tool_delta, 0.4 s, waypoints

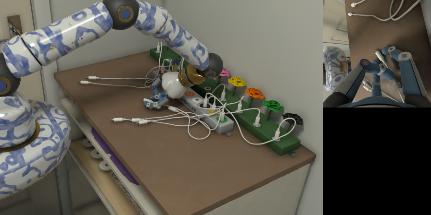R -16 715 1141, -71 64 28, 60 77 -23, 33, tips 0 29 102, 21 9 148, -20 8 148. Base. Camera 1585, 2 55 83, 100 -4 0

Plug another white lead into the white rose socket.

R498507503496512510501t500500499i496507501m505508501 B500500500
